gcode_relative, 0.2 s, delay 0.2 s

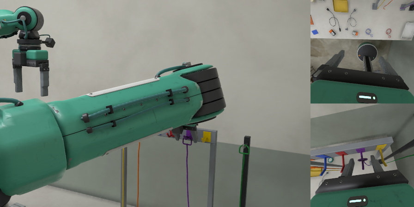R 881 -113 1265, 64 9 -77, 16 -99 2, 52. L 548 243 1421, 0 0 -100, 0 -100 0, 110. Camera -128 -662 1574, 82 55 -17, 56 -83 3

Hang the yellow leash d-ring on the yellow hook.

T1 G91 G1 X-15.5 Y12.5 Z15.7
T2 G91 G1 X-0.6 Y-0.4 Z0.3
